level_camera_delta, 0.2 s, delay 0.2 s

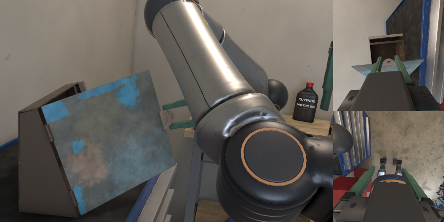R 341 114 609, 0 100 0, 98 0 -18, 80. L 32 211 793, -84 37 40, 40 92 -2, 37. Camera 404, 2 24 97, 100 -10 0

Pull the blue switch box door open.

R500500500 L502500497500500500522
